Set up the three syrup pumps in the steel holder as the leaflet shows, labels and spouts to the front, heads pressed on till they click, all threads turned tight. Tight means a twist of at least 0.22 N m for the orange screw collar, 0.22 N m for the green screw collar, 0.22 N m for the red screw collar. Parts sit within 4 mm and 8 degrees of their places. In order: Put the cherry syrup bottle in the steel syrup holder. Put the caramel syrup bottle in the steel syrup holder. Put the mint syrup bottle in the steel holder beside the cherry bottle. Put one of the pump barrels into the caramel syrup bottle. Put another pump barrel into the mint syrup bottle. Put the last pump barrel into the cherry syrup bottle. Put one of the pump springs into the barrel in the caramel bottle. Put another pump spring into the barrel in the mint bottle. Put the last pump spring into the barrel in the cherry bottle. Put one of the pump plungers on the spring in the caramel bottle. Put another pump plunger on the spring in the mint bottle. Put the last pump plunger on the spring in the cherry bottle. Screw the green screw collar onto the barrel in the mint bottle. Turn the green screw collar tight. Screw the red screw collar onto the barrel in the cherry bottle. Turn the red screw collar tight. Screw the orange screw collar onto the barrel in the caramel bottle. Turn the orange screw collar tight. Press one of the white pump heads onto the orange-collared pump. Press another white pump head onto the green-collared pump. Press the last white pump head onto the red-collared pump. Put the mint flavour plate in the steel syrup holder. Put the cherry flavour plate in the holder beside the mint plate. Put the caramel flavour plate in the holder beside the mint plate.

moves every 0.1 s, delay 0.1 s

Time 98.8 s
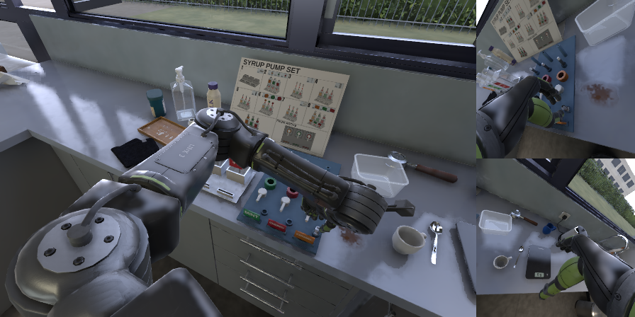C541 R625551303500600500574500567096t515488623i521606624m504606625r487607622l472604602e615542222 L554630335499600499504499400020t515470624i524436625m506436625r490460566l479461559e489569347 E548541

L499516499
L499511499i500504500m500505500e501503499
L500505499t500497500i500504500m500505500
Lt500497500i500504500m500505500
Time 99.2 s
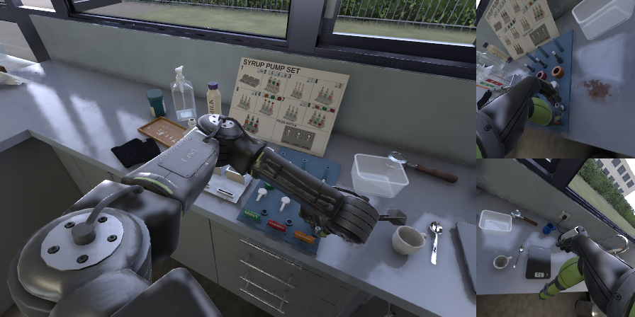C541 R625551303500600500574500567096t515488623i521606624m504606625r487607622l472604602e615542221 L553636335500600499504499400010t515466624i524440625m506442625r490460566l479461559e489571347 E548541

Lt500497500i500504500m500505500
L499499499t499497500i500504500m500505500
Lt499500500i500504500m500501500
Lt500501500i500505500
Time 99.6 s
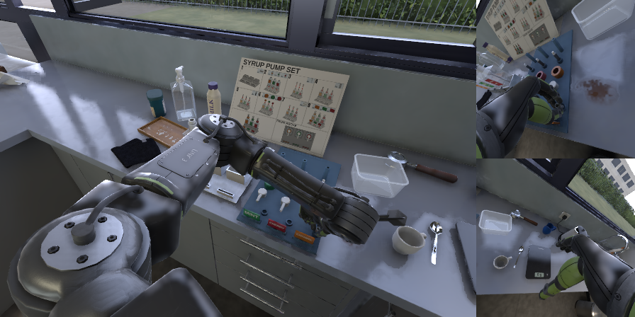C541 R625551303500600500574500567096t515488623i521606624m504606625r487607622l472604602e615542221 L554636335500600499504499400005t515465625i524444625m506446626r490460566l479461559e489571347 E548541

Lt500496499i500501500m500503499
Lt501490497i499501499m500506498r500500498l500500499
Lt501488496i499502498m500506497r500500497l501500497
Lt501489497i499504498m500506497
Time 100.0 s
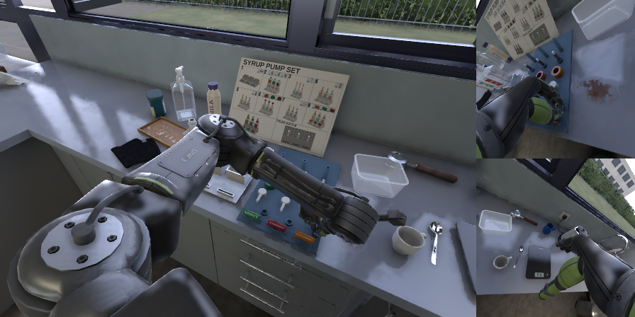C541 R625551303500600500574500567096t515488623i521606624m504606625r487607622l472604602e615542221 L553636335500600499504499400003t516463624i524444625m506447626r490460564l479461558e489571347 E548541

Li499505498r500500497
Lr500500497l501500498
Lt500491497l500500498
L500497499r500500497l500500498
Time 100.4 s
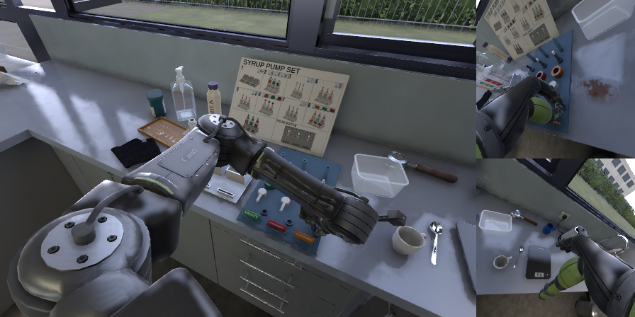C541 R625551303500600500574500567096t515488623i521606624m504606625r487607622l472604602e615542221 L553636335500600499504499400002t516463624i524444625m507447626r490460561l479460555e489571347 E548541

L500489499l500500498
L499479500500501500500
L493469506498504501500r500499498l500499498
L486464515497506501500
